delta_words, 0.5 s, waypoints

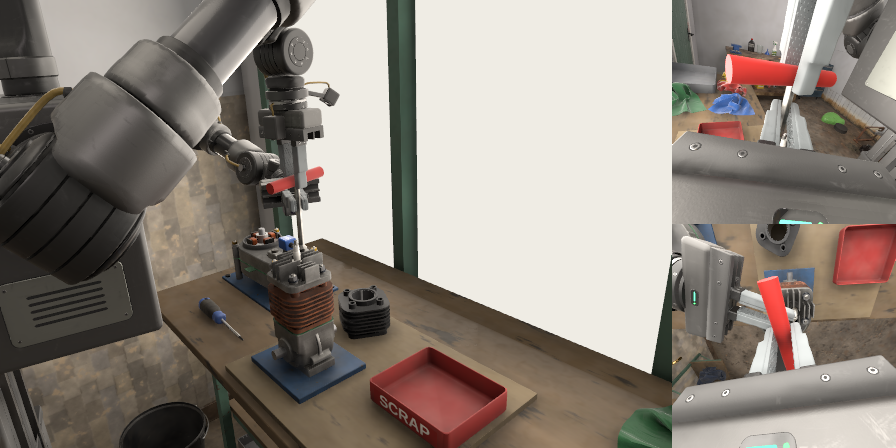R -84 199 826, 0 100 0, 74 0 -68, 19. L -82 243 829, 25 0 -97, -97 0 -25, 9. Base. Camera 565, -2 32 95, 100 6 0

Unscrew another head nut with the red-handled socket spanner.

R away 8 tipaway 0 close 19 L left 1 tipaway 0 close 2 B500500500
